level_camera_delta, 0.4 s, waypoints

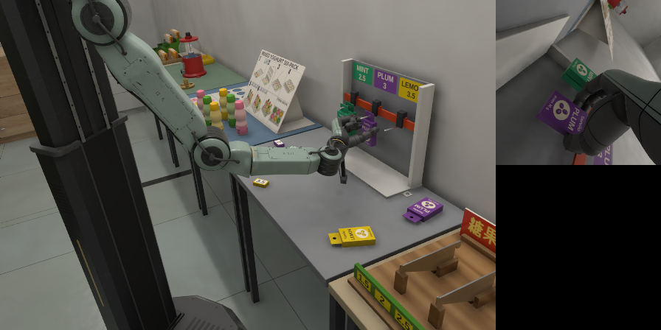R 339 558 1203, 91 -9 40, -40 -2 91, 51, tips 19 19 149, 31 89 150, 8 89 150, -13 51 67. Base. Camera 715, -5 48 87, 100 10 0

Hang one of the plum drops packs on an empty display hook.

R504502502500500500485t500511499i499495499m500495499r500499501 B500500500
